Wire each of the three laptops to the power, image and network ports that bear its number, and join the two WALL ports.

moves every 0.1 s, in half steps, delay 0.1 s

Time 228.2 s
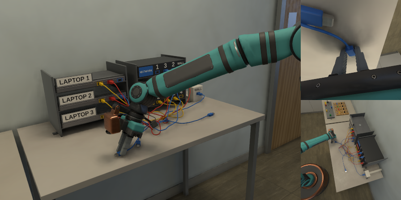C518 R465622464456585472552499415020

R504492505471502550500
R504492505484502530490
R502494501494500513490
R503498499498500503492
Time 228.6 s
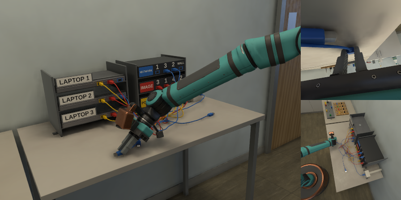C518 R465621465435565461552500414016

R503498499500500500492
R503496499500500500492
R501488498
R501478498
R503462499
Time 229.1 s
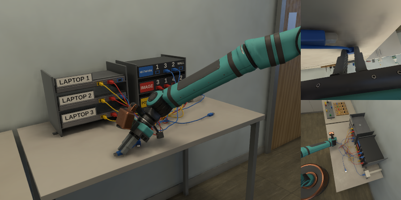C518 R466621465434564460552500414016

R503450499
R503446499
R501454498
R501468498
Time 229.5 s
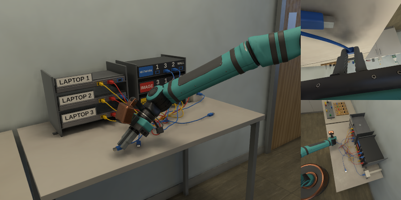C518 R466615465434564460552500414016

hold
hold
hold
hold
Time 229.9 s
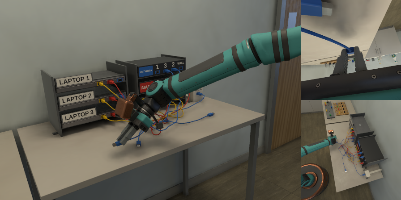C518 R465611465434564460552500414016

R506478494
R511456490500502500500
R517418487500510500500
R522388490500522500500
R524364507499538502500
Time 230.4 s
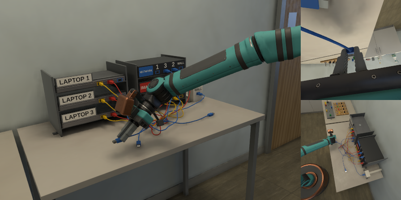C518 R466606464434564461551500414016

R525354530501552503500
R520362559500562504500
R515376586500570504500
R511400608501576504500
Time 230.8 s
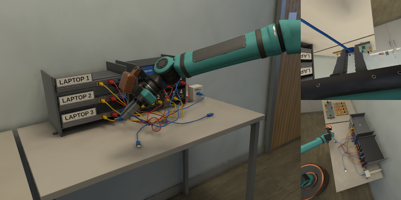C518 R470585467426564478529500404016

R508418620501578504500
R506436625502576504500
R504448628502572504500
R501462629502570504500
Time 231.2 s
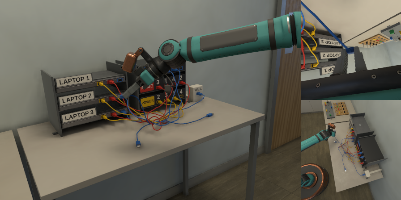C518 R471571485423563509488500401016

R500470631503568503500
R498478633503568503500
R495484637503568503500
R491496641504568503500
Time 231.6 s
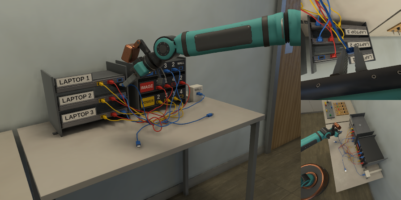C518 R471565505430561537453499412016

R486502639506566501500
R481510627506558501500
R479516608503546500500
R481520582503532500500
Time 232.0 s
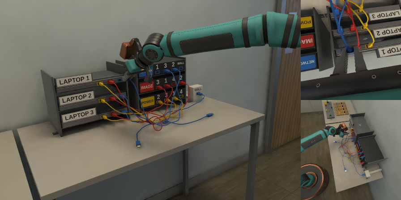C518 R469565527447560560425500434016

R483518558
R490512532
hold
hold
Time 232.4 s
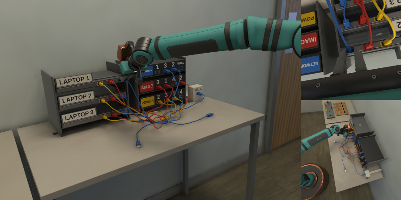C518 R465568538456560567417501445016

hold
R499504504497502498500
R496510509494502498500
R493510514
